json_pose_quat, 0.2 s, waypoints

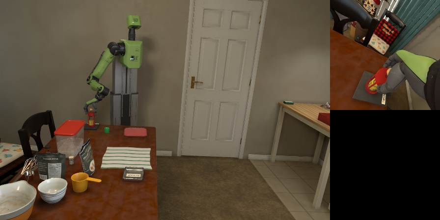R 264 -423 128, 1 -3 -100, -58 -82 2, 59, tips 15 9 125, 21 83 126, 4 82 125, -13 81 122. Base. Camera 2306 -873 773, -84 47 -28, 47 88 6
{"arm": {"position": [0.264, -0.423, 0.128], "rotation": [0.015, 0.953, -0.304, 0.008], "gripper": 0.059, "thumb": [0.015, 0.009, 0.125], "index": [0.021, 0.083, 0.126], "middle": [0.004, 0.082, 0.125], "ring": [-0.013, 0.081, 0.122]}, "base": [0.000, 0.000, 0.000]}

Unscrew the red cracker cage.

{"arm": {"position": [0.264, -0.424, 0.128], "rotation": [0.005, 0.971, -0.241, -0.001], "gripper": 0.038, "thumb": [0.016, 0.029, 0.123], "index": [0.020, 0.075, 0.126], "middle": [0.004, 0.080, 0.125], "ring": [-0.013, 0.082, 0.122]}, "base": [0.000, 0.000, -0.001]}
